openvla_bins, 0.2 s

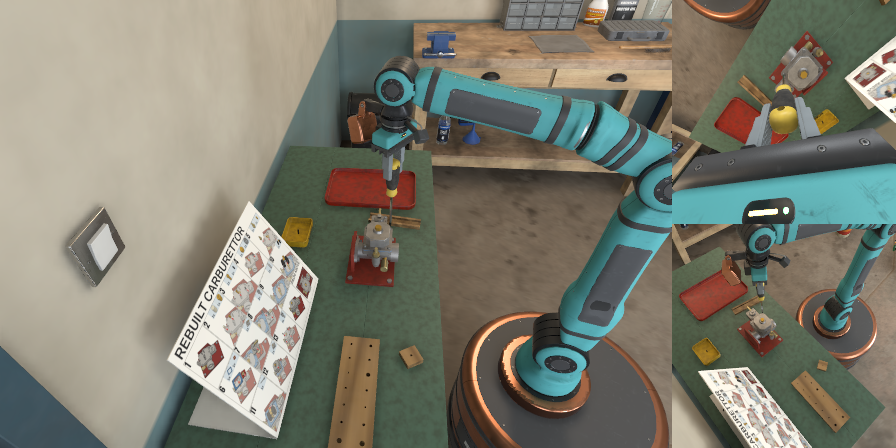R 138 -129 1010, 5 74 67, -68 51 -52, 31. Camera 871, -4 -75 -66

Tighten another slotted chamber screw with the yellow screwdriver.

128 128 128 125 70 75 50
